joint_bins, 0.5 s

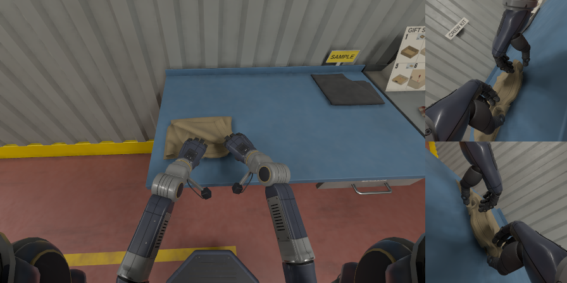R joints 28 -2 -37 103 25 -41 -50, 513 -77 858, 53 2 -85, 63 65 41, 29, tips 15 26 124, 21 69 125, 4 69 125, -13 68 122, -28 71 110. L joints 26 -8 -43 105 -3 -33 -21, 494 54 858, 53 2 -85, -74 49 -46, 28, tips 15 -26 124, 21 -70 125, 4 -68 125, -13 -68 121, -29 -70 110. Torso joints 593. Base. Head 0 53. Camera 107 0 1447, 61 0 -80, 0 -100 0

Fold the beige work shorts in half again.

129 126 129 133 128 124 127 91 128 130 128 128 127 128 128 127 128 129 130 127 128 129 127 127 126 129 133 129 125 125 91 128 126 128 128 129 128 128 128 128 128 126 128 128 126 127 128 128 128 128 128 128
